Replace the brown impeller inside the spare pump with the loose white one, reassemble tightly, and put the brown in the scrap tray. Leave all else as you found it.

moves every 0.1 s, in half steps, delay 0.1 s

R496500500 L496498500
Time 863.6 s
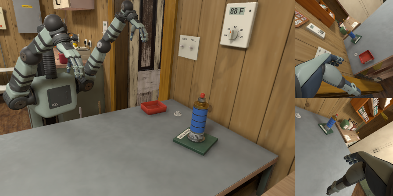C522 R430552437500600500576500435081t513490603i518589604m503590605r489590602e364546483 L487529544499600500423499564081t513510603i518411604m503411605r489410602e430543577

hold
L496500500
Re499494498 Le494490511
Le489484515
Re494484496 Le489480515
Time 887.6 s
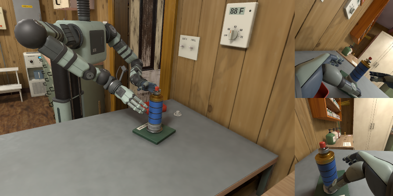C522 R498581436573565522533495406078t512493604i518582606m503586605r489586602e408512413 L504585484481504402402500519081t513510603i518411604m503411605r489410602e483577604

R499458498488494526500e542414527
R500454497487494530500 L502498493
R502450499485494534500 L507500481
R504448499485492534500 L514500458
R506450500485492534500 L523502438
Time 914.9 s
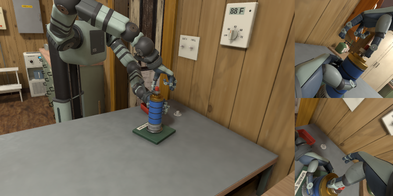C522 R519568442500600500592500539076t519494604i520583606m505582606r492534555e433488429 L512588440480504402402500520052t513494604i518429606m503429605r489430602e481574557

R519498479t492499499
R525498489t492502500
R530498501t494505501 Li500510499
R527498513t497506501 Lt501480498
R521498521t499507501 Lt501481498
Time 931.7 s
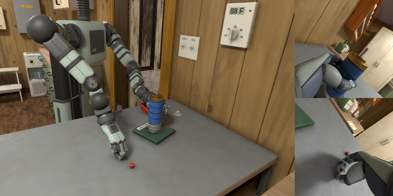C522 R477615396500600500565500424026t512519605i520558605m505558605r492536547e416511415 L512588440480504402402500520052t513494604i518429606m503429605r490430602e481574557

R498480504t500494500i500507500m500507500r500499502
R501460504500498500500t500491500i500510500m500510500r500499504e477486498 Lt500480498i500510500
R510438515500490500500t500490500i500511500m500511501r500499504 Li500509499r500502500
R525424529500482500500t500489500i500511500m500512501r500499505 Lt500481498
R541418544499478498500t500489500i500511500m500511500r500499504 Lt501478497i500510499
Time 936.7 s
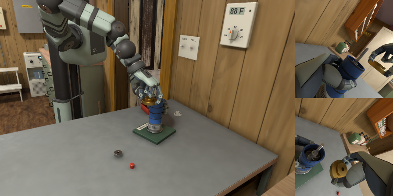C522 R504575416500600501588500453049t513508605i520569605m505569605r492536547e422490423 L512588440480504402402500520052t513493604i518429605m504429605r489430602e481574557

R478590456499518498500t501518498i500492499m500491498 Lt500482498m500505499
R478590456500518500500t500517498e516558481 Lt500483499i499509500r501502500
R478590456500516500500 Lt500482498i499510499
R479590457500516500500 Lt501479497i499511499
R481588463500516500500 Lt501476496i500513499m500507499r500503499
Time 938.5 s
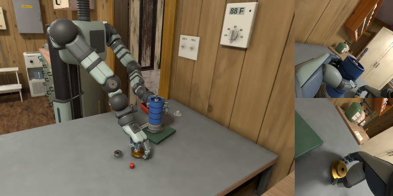C522 R496615399501600500574500433052t513506604i520570605m505569605r492536547e431513419 L512588440480504402402500520055t513495604i518427605m503427605r490429602e481574557

Rt500499500i500501500m500502500 L503498521i500499500m500499500r500499500
Rt500498500i500504500m500504500 L505498543t500502501i500497500m500497500r500497500e511510540
Rt500494500i500508500m500509501r500499502 L503498571t500506500i500494500m500494500r500492500e516516571
R500496503t500492500i500513500m500513501r500499504 L499496594t500508500i500491500m500491500r500490500e518516593
R500482503t500491500i500514499m500517500r500499504 L488496606500494500500t500509500i500492500m500490500r500490500e510518603
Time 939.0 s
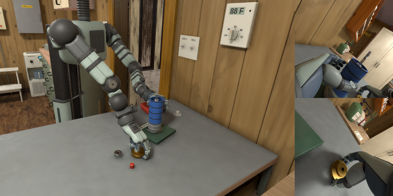C522 R496615399501600500574500433066t513500605i520579606m505577605r492535549e431513419 L513588453481504402402500519068t513501604i518420606m503421605r490421602e484577572

R501464504502498499500t500493500i500508500m500517499r500499505 L477496608500490500500i500494500m500494500r500493500e497520600
R502438514509492495500i500502500m500505499r500499504 L468496607500488500500
R508420528516486491500m500498500r500499504 L464494608497488500500
R517414544522480489500m500495500 L463494607497488500500
R524414558524478487500 L466496607499490498500e471502589
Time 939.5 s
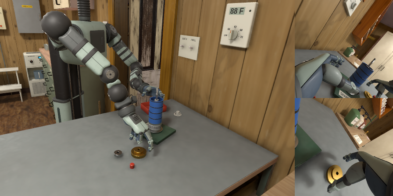C522 R498602404505600509579502439081t513493604i520586605m505588605r492534555e422505418 L507587478490504401400500510080t512507604i518414605m503415605r490414602e481581598

R529418564524478487500e466482495 L468498607500490500500e465498588
R531420566522478486500 L468498607498488501500
R528424569524478487500 L466498607497488500500
R528424569524478487500 L464496605499490498500
R528434571524478487500 L467496603500490500500
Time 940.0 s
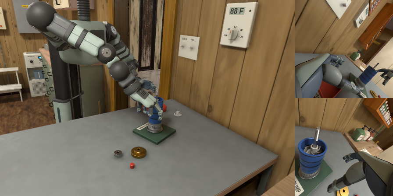C522 R507579423512593534591503459081t513493604i520586605m505586605r492534555e415501417 L497586509501504400400500499080t512507604i518414605m503415605r490414602e472578621

R527444574522480486500 L469498596500490500500
R521466564518484490500 L476498576499492498500e466478556
R515484548512488492500 L482498553499494498500
R507494526 L491498526
hold
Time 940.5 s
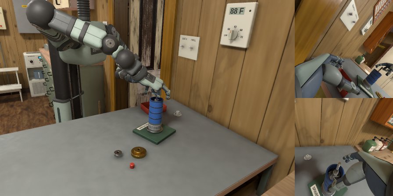C522 R512570438515587547596500471081t513493604i520586605m505586605r492534555e416501417 L492586527508504400400500492080t512507604i518414605m503415605r490414602e465572634

hold
L497500500
hold
hold
hold
hold
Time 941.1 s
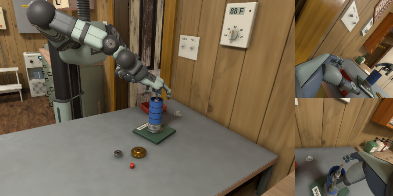C522 R512571437515587548596500471081t513493604i520586605m505586605r492534555e416501417 L492586526508503400400500492080t512507604i518414605m503415605r490414602e465572634

hold
hold
R497500500
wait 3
R497512503t500504500i500496500m500495500
R497524503t500507500i500493500m500492500
R498530501t500509500i500491500m500490501
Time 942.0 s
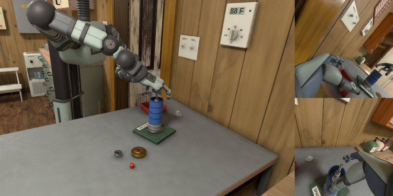C522 R512573437515587547596500471075t513496605i520583605m505583605r492534555e417502417 L492586526508503400400500492080t512507604i518414605m503415605r490414602e465572634

R501528502t500510500i500490500m500489501
R500526503t500510500i500490500m500495500
R497520503t500505500i500495500m500495500
R497512503500500500500t500501500i500501500m500499500
Rt499507500i500497500m500496500r500500499
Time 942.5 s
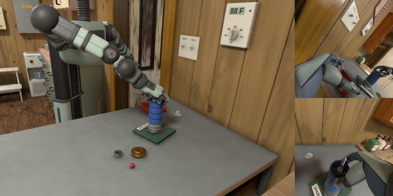C522 R512579437515587548596500471054t513505605i520572605m505572605r492534555e419504417 L492586526508503400400500492080t512507604i518414605m503415605r490414602e465572634

R498500501t500514499i499493500m500494499r500500497
Rt500518499i499491500m500492499
Rr500500498
Rt500518498i499490499m500490498r500500498
Rr500500498
Rr500500498
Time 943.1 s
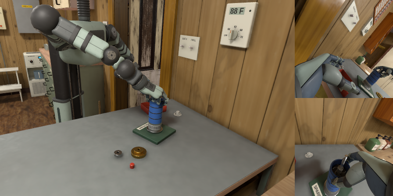C522 R512580437514587548596500471052t513507605i520571605m505571605r492534551e419504417 L492586526508503400400500492080t512507604i518414605m503415605r490414602e465572634

R498496501t501518498m500491499r500500498
R498482501
R498464501r500501498
R497446503
R497436503
R498434501r500501499
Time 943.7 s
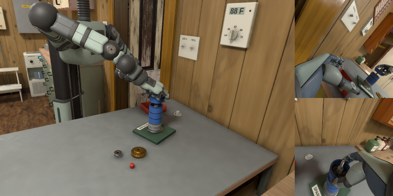C522 R512571437515587548596500471052t513507605i520571605m505570605r492535548e416500418 L492586526508503400400500492080t512507604i518414605m503415605r490414602e465572634

R500434500
R501436492500504500500
R501446480500508500500
R508476454500512500500
R513508433500516500500
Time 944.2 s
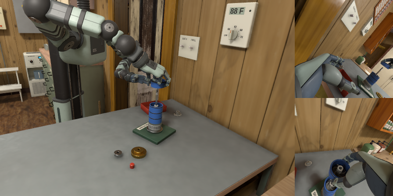C522 R513556434517587547595500467051t513507605i520571605m505570605r492536548e413495419 L492586526508503400400500492080t512507604i518414605m503415605r490414602e465572634

R515544426500520500500
R513568430500520500500
R509584440500520500500
R508588448500522500500e526550491
R506592452499522498500
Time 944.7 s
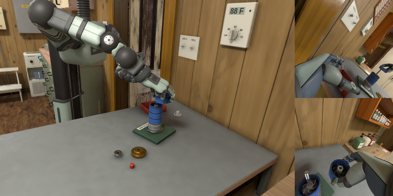C522 R517572416524587544587501451051t513507605i520571605m505570605r492536548e419504417 L493586526508504400400500492080t512507604i518414605m503415605r490414602e465572634

R506592455499522498500
R506592455500522500500
R507592457500522500500
R507594459499522498500
R505590464499520498500
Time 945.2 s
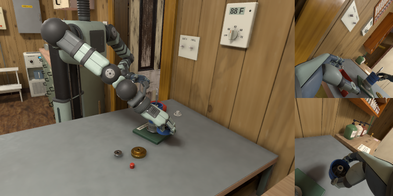C522 R520599402533587537575500433051t513507605i520571605m505570605r492536548e428518418 L492586526508504400400500492080t512507604i518414605m503415605r490414602e465572634

R502578475500518500500
R499562487500514500500
R500542497
R498522501
hold
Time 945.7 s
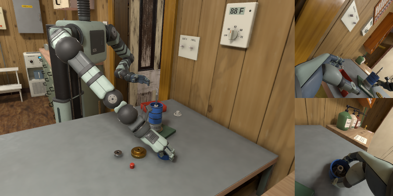C522 R521614398537586534568500427052t513507605i520571605m505570605r492536548e434529420 L492586526508504400400500492080t512507604i518414605m503415605r490414602e465572634

R496504501
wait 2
Rt500509499i500496500m500496499
R497502503t500501500i500501500m500500501
Rt500499500m500501500
Rm500501500
Ri500501500m500501500
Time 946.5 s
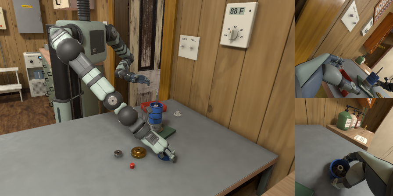C522 R521614397537587534568500426055t514504604i520572605m505572605r492536548e434529420 L492586526508503400400500492080t512507604i518414605m503415605r490414602e465572634

R497498503t500499500m500502500
R497484503500500500500t500496500i500505500m500506500
R497466503500498500500t499492500i500508500m500511500r500499504
R493442514500490500500t499490500i500510500m500512500
R488428529500482500500i500507500r500499505
R480422547500476500500i500505500r500499504
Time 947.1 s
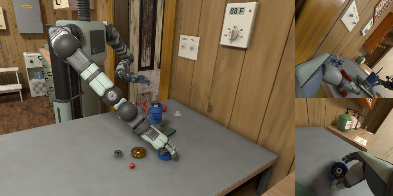C522 R519604400535587536572500431078t513494605i520584605m506585605r492534552e430521418 L492586526508503400400500492080t512507604i518414605m503415605r490414602e465572634

R474424562500472500500r500499503e453454485
R471430570500472500500r500500502e450458488
R472434572500472500500
R475436575500470500500
R477442578500470500500
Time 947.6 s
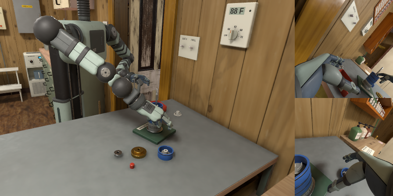C522 R513588416526587543586500449080t513493604i520586605m506586605r492534555e418509415 L492586526508503400400500492080t512507604i518414605m503415605r490414602e465572634

R487450583500472500500
R499460581501476502500
R507474566501480502500
R509488547500486500500
R505496527
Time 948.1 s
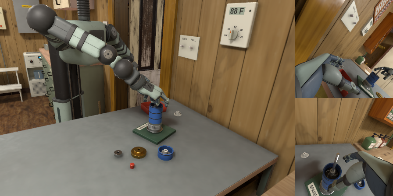C522 R512578435515587548595500469080t513493604i520586605m506586605r492534555e418503417 L492586526508503400400500492080t512507604i518414605m503415605r490414602e465572634

R501498510500498500500
hold
hold
hold
hold
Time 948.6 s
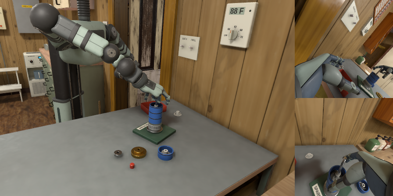C522 R512578437514587548596500471080t513493604i520586605m506586605r492534555e419503417 L492586526508503400400500492080t512507604i518414605m503415605r490414602e465572634

R498510501t500504500i500497500m500497500
R498522501t500507500i500493500m500493500
R498528501t500509500i500491500m500490500
R498528501t500510500i500490500m500489500
R497524503t500510500i500490500m500490500
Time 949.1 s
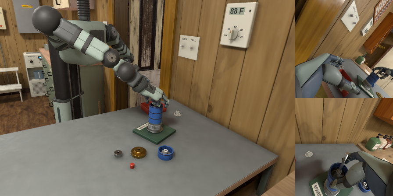C522 R512583437514587548596500471060t513503605i520576605m505575605r492534555e420505417 L492586526508504400400500492080t512507604i518414605m503415605r490414602e465572634

R497518503t500504500i500498500m500498500
R497510503t500510500i499497500m500497500r500500498
Rt500516499i499493500m500494499
Rt500516499i499492500m500492499r500500497
Rt500517498i499490500m500490499
Rr500500498
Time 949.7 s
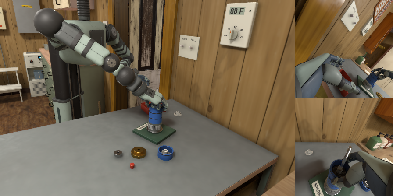C522 R512586437515587548596500471052t513508605i520572606m506571605r492534552e421507417 L492586526508503400400500492080t512507604i518414605m503415605r490414602e465572634

Rr500500498
Ri499491499r500500498
hold
R498498501t500518498r500500498
R498484501
R498464501
R498446501t501518498r500501499
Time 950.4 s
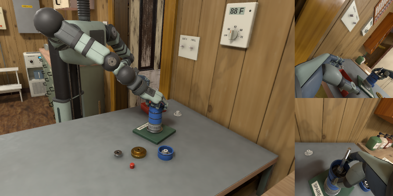C522 R512583437514587548596500471052t512507605i520571605m505571605r492534549e420505417 L493586526508503400400500492080t512507604i518414605m503415605r490414602e465572634

R498434501
R498432501
R498432501r499501499e481478503
R498432501
R496432501
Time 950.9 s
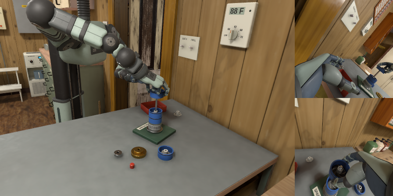C522 R512565437515587548596500471052t512507605i520571605m505571605r491536547e415498418 L492586526508503400400500492080t512507604i518414605m503415605r490414602e465572634

R486438496500504500500
R471450488500508500500
R447480472500512500500
R425512459500516500500
R417540456500518500500
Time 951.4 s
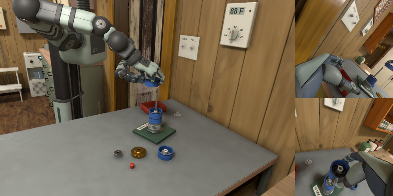C522 R502557432519586547593500463052t512507605i520571605m505571605r491536547e401499416 L492586527508503400400500492080t512507604i518414605m503415605r490414602e465572634

R421558458500520500500
R426568464500520500500e423614487
R429572467500518500500e428640496
R430572465498518501500e432638514
R429574464498520501500e431624531
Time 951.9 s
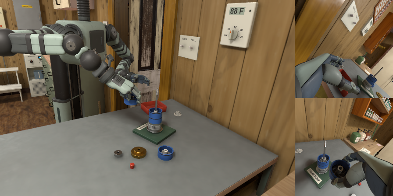C522 R481577420527586542584500446052t512507605i520571605m505571605r491536547e381530415 L492586526508504400400500492080t512507604i518414605m503415605r490414602e465572634

R426574464498520501500
R429572467500520500500
R431574467500520500500
R433576465500520500500
R434576467500518500500
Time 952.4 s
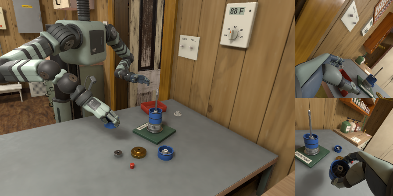C522 R465595411534586537574500433052t512507605i520571605m505571605r491536547e364552428 L492586526508504400400500492080t512507604i518414605m503415605r490414602e465572634

R443576470498518501500e462544551
R459572480498516501500
R477560491500512500500
R489542496
R497524500499502498500
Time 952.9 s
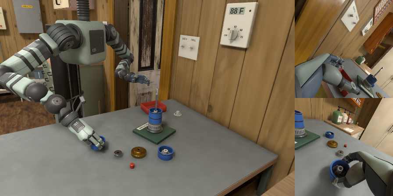C522 R456613406538587533566501424052t512507605i520571605m505571605r491536547e359561437 L492586526508504400400500492080t512507604i518414605m503415605r490414602e465572634

R498508501
hold
R500500503
hold
Rt501513499i500494500m499494499
Rt500505500i500498500m500498500
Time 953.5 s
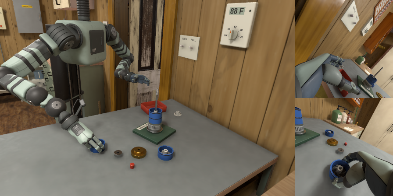C522 R456614406538587533565500424055t513506605i520573605m505573605r491536547e359561437 L492586526508503400400500492080t512507604i518414605m503415605r490414602e465572634

R498498501t500499500i500501500m500501500
hold
Ri500501500m500501500
Rt500499500m500501500
R500494503t500497500i500503500m500503500
R500480503t499493500i500506500m500506500r500499502
R503462503500498500500t499491500i500509500m500509500r500499504e501490492
R520444511500490500500t500491500i500509500m500510500r501499504e513480475
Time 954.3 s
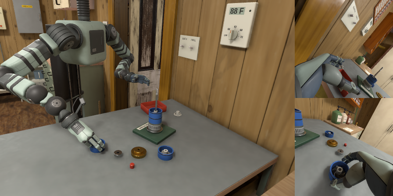C522 R456610406538587533566500425068t512499605i520580605m505579606r491535549e358560437 L492586526508503400400500492080t512507604i518414605m503415605r490414602e465572634

R544432523500484500500r501499505e527470458
R566436533500478500500r500499504e547462444
R582446543500476500500r500500503e563456438
R592450545500474500500r500500502e574428430
R590456546500476500500e582394429
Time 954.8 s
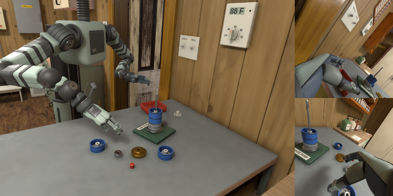C522 R474595415531587539579500439080t513494604i520586605m505586605r492534555e372548422 L492586526508504400400500492080t512507604i518414605m503415605r490414602e465572634

R569468533500482500500e573374444
R543476519500488500500e565360462
R536480517502490499500e568378478
R537484524502490499500e572410491
R550482533502486499500
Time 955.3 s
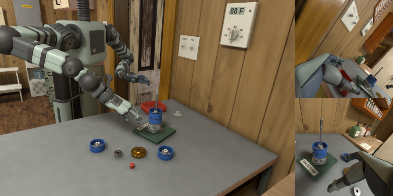C522 R487589421525587543586501449080t513493604i520586605m505586605r492534555e390517413 L492586526508503400400500492080t512507604i518414605m503415605r490414602e465572634

R571472536499482498500
R586472547500478500500
R587476557500476500500
R575486556500478500500
R553496549499484498500
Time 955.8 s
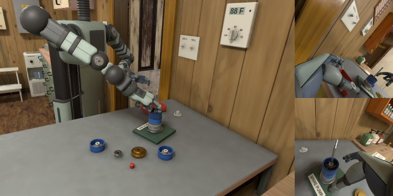C522 R508583433516587547594501467080t513493604i520586605m505586605r492534555e416504416 L493586526508503400400500492080t512507604i518414605m503415605r490414602e465572634

R530502535500490497500
hold
R500500503
R497498500500500500500
hold
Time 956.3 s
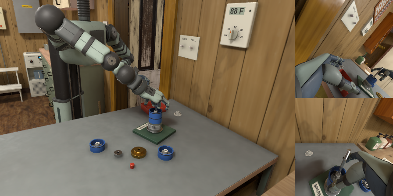C522 R512584437515586548596500471080t513493604i520586605m505586605r492534555e422504418 L492586526508503400400500492080t512507604i518414605m503415605r490414602e465572634

hold
hold
hold
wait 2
R498512501t500503500i500497500m500498500
R498524501t500506500i500494500m500494500
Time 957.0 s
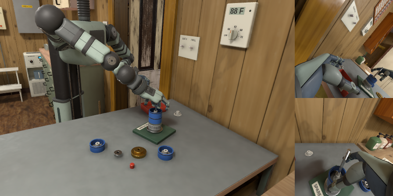C522 R512586437515586548596500471076t513495605i520583606m505585605r492534555e422504418 L492586526508503400400500492080t512507604i518414605m503415605r490414602e465572634

R496530501t500509500i500491500m500491500
R497526500t500510500i500490500m500490500
R497524500t499510500i500490500m500490500
R498518501t499504500i500496500m500495500
R497510503t500499500i500501500m500495500
